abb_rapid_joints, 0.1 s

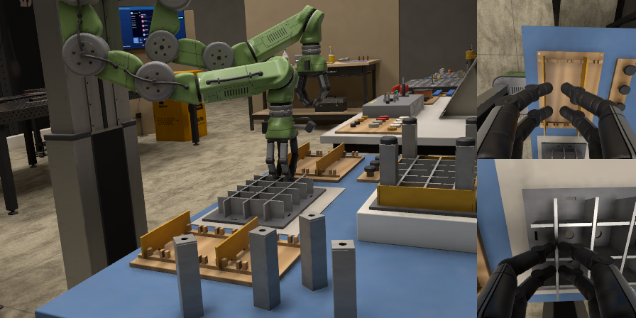R joints -33 1 51 43 139 118 -97, 469 53 56, 0 -3 -100, 1 -100 3, 2, tips 18 -8 146, 18 10 147, -18 9 146, -18 -8 146. L joints 33 -17 81 50 117 151 -96, 425 425 195, 0 0 -100, 100 0 0, 10, tips 19 13 147, 18 -13 146, -18 -12 146, -18 13 147. Torso joints 797. Base. Camera 988 -1152 385, -46 86 -21, 89 46 -7
T_ROB_R: MoveAbsJ [-33.5,0.7,51.4,43.0,138.8,118.0,-97.1], vmax, fine, tool0;
T_ROB_R: g_MoveTo 1.8;
T_ROB_R: Set_thumb [18.4,-8.3,145.9];
T_ROB_R: Set_index [18.4,9.5,146.5];
T_ROB_R: Set_middle [-18.4,9.3,146.0];
T_ROB_R: Set_ring [-18.4,-8.4,145.8];
T_ROB_L: MoveAbsJ [33.4,-17.0,80.6,50.4,117.1,151.1,-96.1], vmax, fine, tool0;
T_ROB_L: g_MoveTo 9.7;
T_ROB_L: Set_thumb [18.6,12.8,146.6];
T_ROB_L: Set_index [18.4,-12.9,146.5];
T_ROB_L: Set_middle [-18.4,-12.3,146.2];
T_ROB_L: Set_ring [-18.4,12.7,146.7];
Set_torso [796.7];
Set_base [0.0,0.0,0.0];

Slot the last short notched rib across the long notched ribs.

T_ROB_R: MoveAbsJ [-32.8,-1.6,59.3,43.4,133.1,127.8,-99.2], vmax, fine, tool0;
T_ROB_R: g_MoveTo 5.2;
T_ROB_R: Set_thumb [18.4,-10.3,145.1];
T_ROB_R: Set_index [18.4,11.5,146.5];
T_ROB_R: Set_middle [-18.4,11.3,146.0];
T_ROB_R: Set_ring [-18.4,-10.4,145.8];
T_ROB_L: MoveAbsJ [33.4,-17.1,80.6,50.5,117.1,151.1,-96.1], vmax, fine, tool0;
T_ROB_L: g_MoveTo 9.9;
T_ROB_L: Set_thumb [18.6,12.1,146.4];
T_ROB_L: Set_index [18.4,-12.7,146.6];
T_ROB_L: Set_middle [-18.4,-11.7,146.0];
T_ROB_L: Set_ring [-18.4,12.2,146.7];
Set_base [0.1,0.1,0.0];
